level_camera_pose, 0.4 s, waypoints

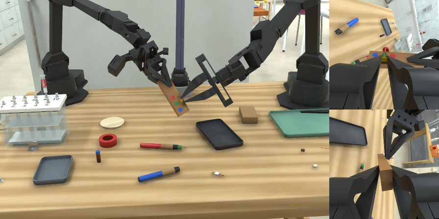R -4 340 913, 52 66 -54, 9 -67 -73, 17. L 44 368 881, -85 52 -4, -49 -76 43, 10. Camera 530, -1 41 91, 100 3 0
R499585478552566446509433427017 L511592470415552496451424543010

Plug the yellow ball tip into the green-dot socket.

R499585478552566446509433426005 L511592470416554496451426546005
